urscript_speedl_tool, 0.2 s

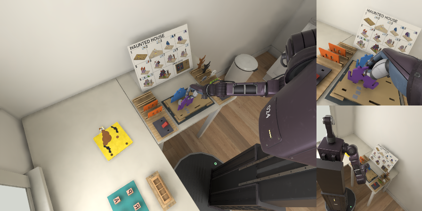R 190 789 525, -39 91 -13, -48 -8 88, 0, tips 12 32 104, 20 43 106, 5 43 105, -9 36 47, -18 35 43. Base. Camera 921, 3 86 51, 100 -3 0

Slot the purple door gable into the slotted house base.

speedl(in_tool([-0.007, 0.000, 0.010, 0.00, 0.00, 0.00]), a=5)
rq_move(255)
set_thumb([0.000, 0.000, 0.000])
set_index([0.000, 0.000, 0.000])
set_middle([0.000, 0.000, 0.000])
set_ring([0.000, 0.000, 0.000])
set_little([0.000, 0.000, 0.000])
set_base([0.000, 0.000, 0.00])
